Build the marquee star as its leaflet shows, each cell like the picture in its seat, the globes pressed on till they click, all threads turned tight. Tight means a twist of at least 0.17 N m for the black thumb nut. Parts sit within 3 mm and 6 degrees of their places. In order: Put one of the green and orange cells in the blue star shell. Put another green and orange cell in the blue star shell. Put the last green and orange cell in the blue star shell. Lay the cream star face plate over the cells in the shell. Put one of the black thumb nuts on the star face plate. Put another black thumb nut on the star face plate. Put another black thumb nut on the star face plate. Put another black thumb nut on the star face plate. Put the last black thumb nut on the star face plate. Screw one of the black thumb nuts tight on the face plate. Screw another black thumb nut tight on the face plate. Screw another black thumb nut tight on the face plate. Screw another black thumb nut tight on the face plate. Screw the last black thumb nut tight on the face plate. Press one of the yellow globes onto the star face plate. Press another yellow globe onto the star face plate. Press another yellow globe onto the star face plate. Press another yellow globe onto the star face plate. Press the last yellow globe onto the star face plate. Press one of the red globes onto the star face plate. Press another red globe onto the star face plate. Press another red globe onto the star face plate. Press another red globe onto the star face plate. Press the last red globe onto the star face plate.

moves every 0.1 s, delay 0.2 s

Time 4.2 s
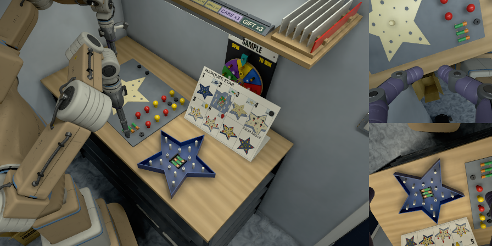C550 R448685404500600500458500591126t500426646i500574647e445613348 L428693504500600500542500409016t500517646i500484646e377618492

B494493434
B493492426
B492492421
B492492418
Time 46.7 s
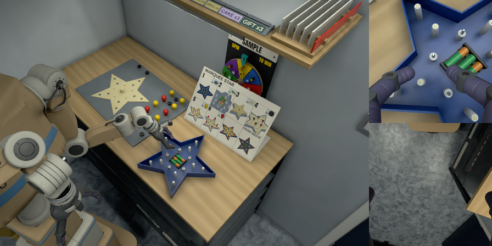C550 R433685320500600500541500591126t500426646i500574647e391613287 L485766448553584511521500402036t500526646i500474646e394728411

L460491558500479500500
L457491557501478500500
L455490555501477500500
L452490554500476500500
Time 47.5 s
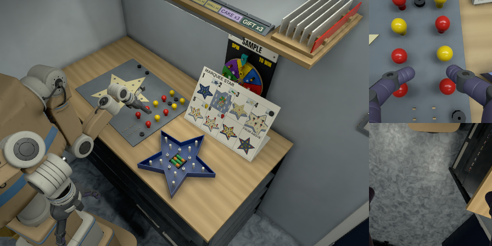C550 R433685320500600500541500591126t500426646i500574647e391613287 L450760493538584539573499432036t500526646i500474646e398728411

L441490542501480501500
L440491540501481500500
L443492535500484500500
L447493530500487501500
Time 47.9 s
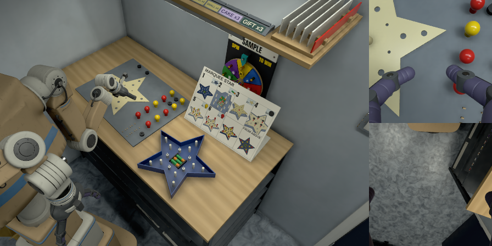C550 R433685320500600500541500591126t500426646i500574647e391613286 L427757510526584548589499454036t500526646i500474646e403728418

L457495522500491501500
L471497514501495500500
L485498507
L494498502500499501500
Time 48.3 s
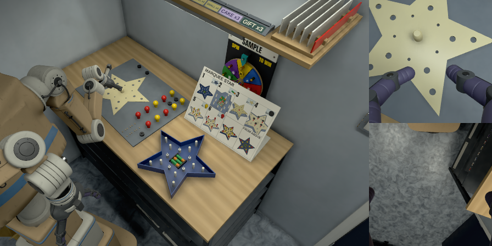C550 R433685320500600500541500591126t500426646i500574647e391613286 L410756521519584551594499467036t500526646i500474646e409726426

hold
hold
B500501500
B499508500
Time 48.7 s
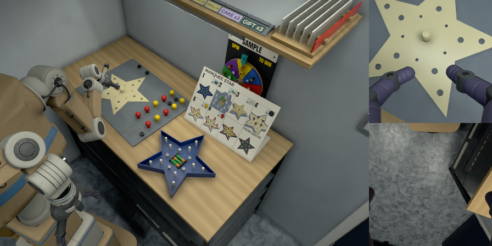C550 R433685320500600500541500591126t500426646i500574647e391613286 L409756521518584551595500467036t500526646i500474646e407727427

B497519500
B494531500
B493540500
B493542500
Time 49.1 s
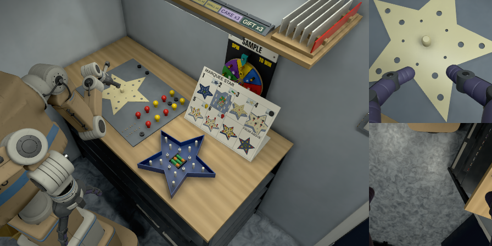C550 R435685325500600500541500591126t500426646i500574647e393613293 L410755526518584552595500467036t500526646i500474646e409727434

B494536500
B496525500
hold
hold
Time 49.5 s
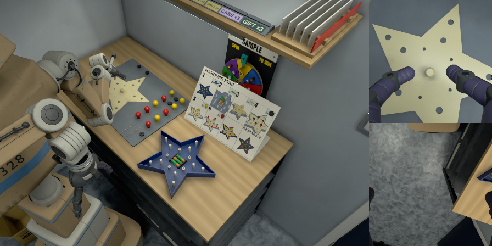C550 R439685343500600499541501591126t500426646i500574647e396613307 L415756543518584551594500467036t500526646i500474646e413727448

hold
hold
hold
hold
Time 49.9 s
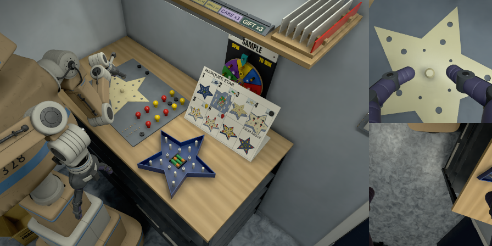C550 R439685340500600500541500591126t500426646i500574647e397613307 L414755541518584551595500467036t500526646i500474646e413727448

hold
hold
hold
hold
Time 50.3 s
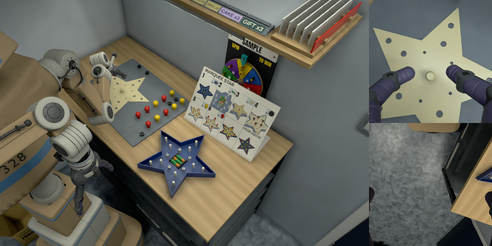C550 R439685341500600500541500591126t500426646i500574647e397613308 L415756542518584551595500467036t500527646i500474646e413727448

hold
R498501500 L498502500
R498508499e500509501 L498508500e497510500
R498517498e500518501 L499516499e496519501
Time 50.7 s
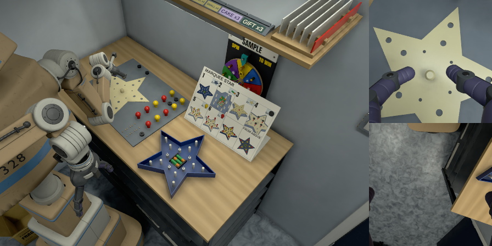C550 R439686341500600500541500591126t500426646i500574647e397613308 L415756542518584551595500467036t500526646i500474646e413727448

R498524499e501525501 L499523499e498524501
R498525500e502525500 L498524499e501522501
R498525500e502525500 L498524499e501522501
R498522499e501523501 L499522500e500522502
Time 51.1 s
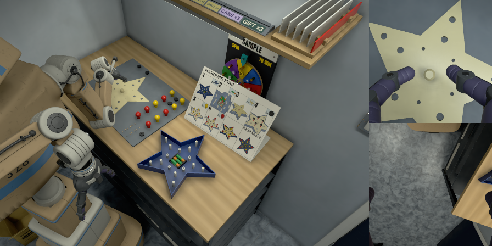C550 R439695341500600500541500591126t500426646i500574647e397622307 L415765542518584551594500467036t500526646i500474646e414735448

R498520499e500522502 L499520500e497523502
R498514499e498518504 L498514500e490524504
Re498511504 L498506499e490516504
hold
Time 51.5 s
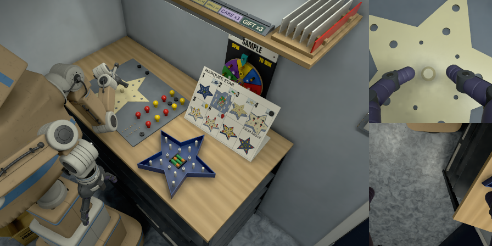C550 R439704341500600500541500591126t500426646i500574647e397630307 L415774542518584551595500467036t500526646i500474646e413744449

hold
hold
hold
L497504501
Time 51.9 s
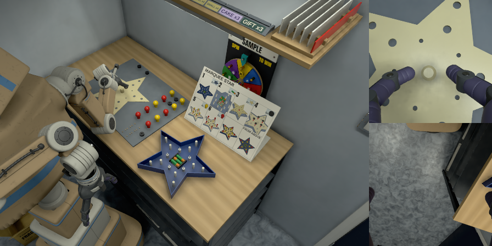C550 R439703341500600500541500591126t500426646i500574647e397631307 L415774542518584551594500467036t500526646i500474646e412745450

L496509502500499500500
L497513501
L498515500
L498514500
